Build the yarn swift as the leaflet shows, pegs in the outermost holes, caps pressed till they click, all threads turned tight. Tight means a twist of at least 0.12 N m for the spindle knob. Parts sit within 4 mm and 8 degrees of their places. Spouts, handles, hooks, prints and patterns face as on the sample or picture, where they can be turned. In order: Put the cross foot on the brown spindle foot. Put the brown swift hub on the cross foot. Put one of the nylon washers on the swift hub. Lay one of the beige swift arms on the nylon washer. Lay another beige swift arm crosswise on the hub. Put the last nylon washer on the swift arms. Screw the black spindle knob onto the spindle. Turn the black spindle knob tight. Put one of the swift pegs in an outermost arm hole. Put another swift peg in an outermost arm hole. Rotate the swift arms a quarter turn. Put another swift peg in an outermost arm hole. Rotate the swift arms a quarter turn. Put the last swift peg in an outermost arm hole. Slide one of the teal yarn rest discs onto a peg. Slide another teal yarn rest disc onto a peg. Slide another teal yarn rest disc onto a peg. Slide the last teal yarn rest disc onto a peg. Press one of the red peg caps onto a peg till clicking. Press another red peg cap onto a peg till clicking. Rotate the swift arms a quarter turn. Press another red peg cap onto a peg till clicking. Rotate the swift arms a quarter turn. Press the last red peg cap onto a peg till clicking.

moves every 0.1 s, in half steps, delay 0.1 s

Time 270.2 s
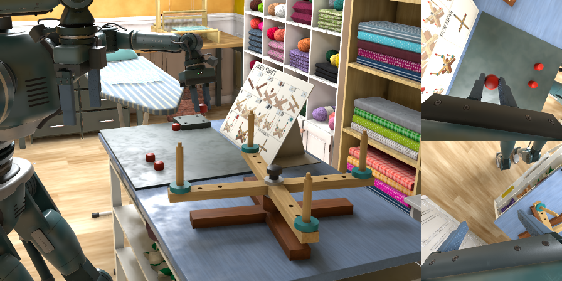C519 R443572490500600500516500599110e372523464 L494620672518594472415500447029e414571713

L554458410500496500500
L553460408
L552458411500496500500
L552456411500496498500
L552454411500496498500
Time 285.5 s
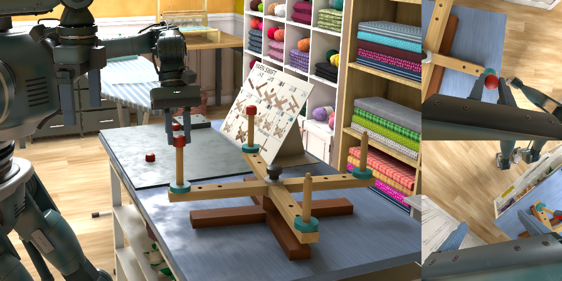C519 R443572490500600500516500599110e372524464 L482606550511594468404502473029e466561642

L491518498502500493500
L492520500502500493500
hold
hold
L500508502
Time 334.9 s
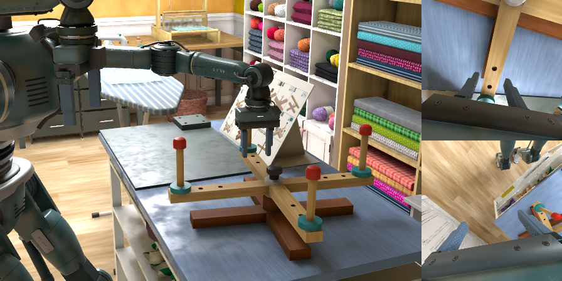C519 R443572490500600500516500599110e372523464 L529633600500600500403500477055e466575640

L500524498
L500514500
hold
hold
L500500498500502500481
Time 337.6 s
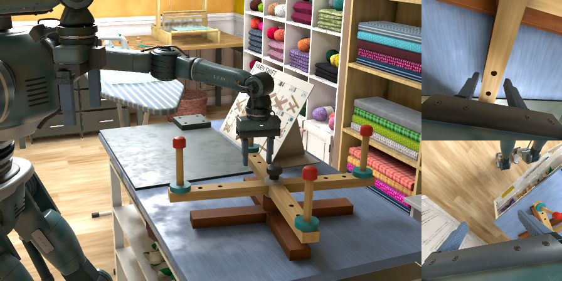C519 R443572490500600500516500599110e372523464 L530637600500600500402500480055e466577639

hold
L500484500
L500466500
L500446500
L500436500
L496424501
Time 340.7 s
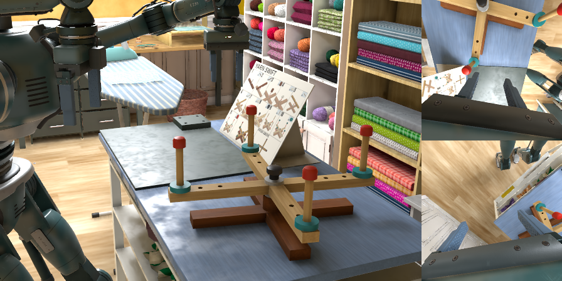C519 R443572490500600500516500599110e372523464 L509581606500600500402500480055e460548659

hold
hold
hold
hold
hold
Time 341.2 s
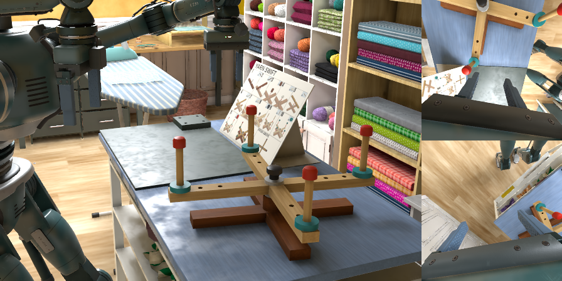C519 R443572490500600500516500599110e372523464 L509581606500600500402500480055e460548659

done
